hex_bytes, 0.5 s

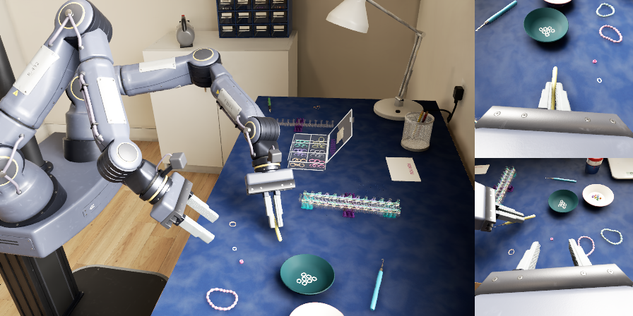R -94 551 672, 70 71 -7, -9 -1 -100, 56. L 49 631 771, 9 77 -64, -99 0 -14, 7. Camera 662, -3 50 86, 100 6 0

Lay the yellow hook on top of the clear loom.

8008008008008008007EB7B35185B7C127FE31BF56
